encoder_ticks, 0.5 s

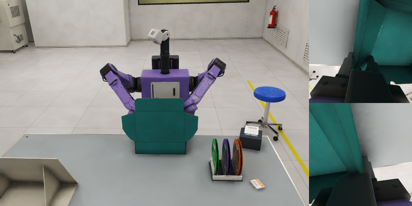R joints 133 22 34 98 -12 -83 62, 453 -159 822, -30 1 -95, -2 -100 0, 18. L joints 137 17 34 95 -5 -74 51, 485 107 856, -18 -15 -97, -2 -99 16, 41. Torso joints 604. Base. Camera 1929 35 1744, -90 -6 -42, -5 100 -3
3560,2303,2435,3167,1914,1106,2753,18,3605,2243,2431,3125,1996,1205,2629,41,604,0,0,2048

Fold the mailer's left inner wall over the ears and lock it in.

3543,2298,2435,3151,1928,1092,2751,17,3571,2170,2404,3099,2044,1098,2686,8,603,0,0,2048
